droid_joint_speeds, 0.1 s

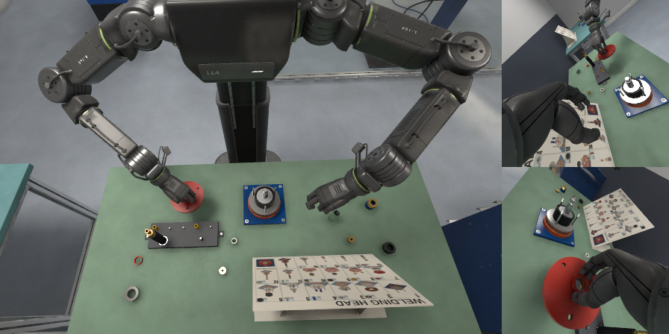R joints 10 66 -54 119 51 -33 -9, 337 -198 137, -1 0 -100, 55 83 0, 29, tips 12 17 104, 20 59 105, 5 59 105, -9 35 47, -18 35 42. L joints 73 71 -90 115 103 -47 -43, 426 217 292, 0 0 -100, -25 97 0, 43, tips 13 -12 104, 20 -68 105, 5 -67 105, -9 -34 56, -18 -32 50. Torso joints 857. Base. Camera 651 36 936, -46 -1 -89, 2 100 -2

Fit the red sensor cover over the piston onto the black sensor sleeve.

[0.10, -0.76, -0.02, 0.24, -0.72, -0.86, 0.59, 0.83, 0.000, 0.000, 0.000, 0.000, 0.000, 0.000, 0.000, 0.000, 0.000, 0.000, 0.000, 0.000, 0.000, 0.000, 0.000, 0.00, 0.00, 0.00, 0.00, 0.00, 0.00, 0.00, 0.46, 0.000, 0.000, 0.000, 0.000, 0.000, 0.000, 0.000, 0.000, 0.000, 0.000, 0.000, 0.000, 0.000, 0.000, 0.000, 0.000, 0.000, 0.000, 0.00]
